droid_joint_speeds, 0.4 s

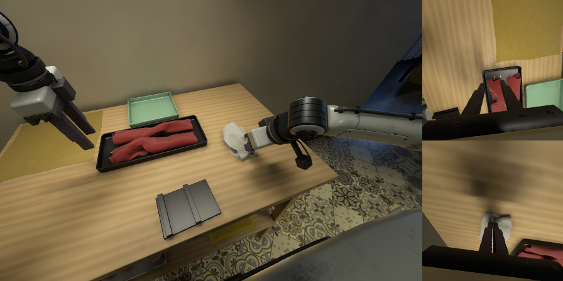R joints 58 72 -65 135 52 -77 63, 449 -277 28, 52 1 -85, -1 100 0, 4. L joints 106 34 -97 81 -80 88 138, 553 179 128, 10 -5 -99, 99 2 10, 45. Torso joints 316. Base. Head -20 46. Camera 146 -27 436, 66 -24 -72, -34 -94 0

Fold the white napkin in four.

[-0.01, -0.03, -0.01, -0.01, -0.03, -0.02, 0.01, 0.85, 0.00, 0.00, 0.00, 0.00, 0.00, 0.00, 0.00, 0.65, 0.000, 0.000, 0.000, 0.000, 0.00, 0.00]
